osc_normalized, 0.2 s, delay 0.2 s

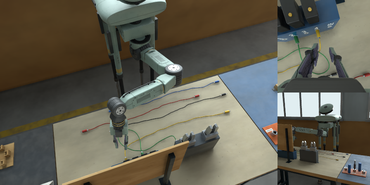R 752 -326 110, 31 -13 -94, -34 -94 2, 34. Base. Camera 1176 -351 1099, -57 19 -80, 37 93 -4

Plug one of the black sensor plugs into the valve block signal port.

[-0.090, 0.002, 0.018, -0.009, -0.132, -0.182, 0.44, 0.000, 0.000, 0.000]
